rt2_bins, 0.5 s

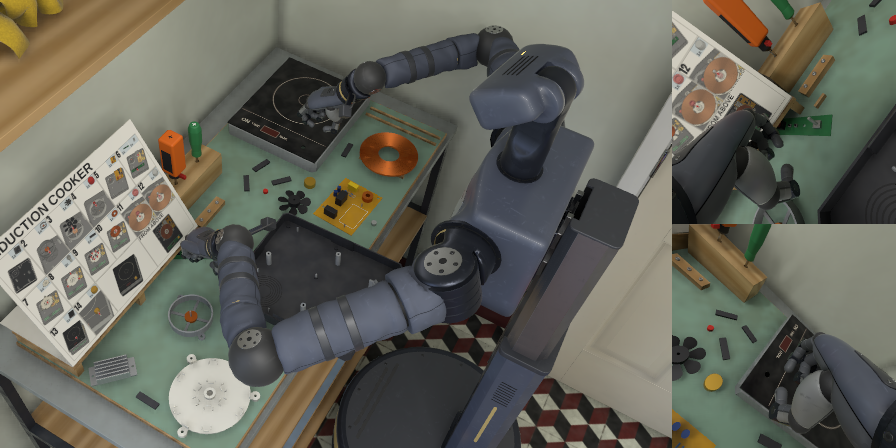R 550 -232 962, 0 0 -100, 99 13 0, 11, tips 17 28 107, 17 66 108, 6 44 74, -10 40 66, -21 39 60. L 585 203 894, 6 8 -99, -93 36 -3, 13, tips 18 -27 106, 17 -67 108, 6 -43 74, -10 -41 66, -21 -39 60. Base. Camera -16 934 2253, 24 -57 -79, -87 -48 8

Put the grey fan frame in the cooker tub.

0 128 128 128 128 128 128 225 128 128 128 128 128 128 128 128 128 128 128 128 128 128 128 151 87 122 156 122 20 219 128 128 128 128 128 128 128 128 128 128 128 128 128 128 128 128 128 128
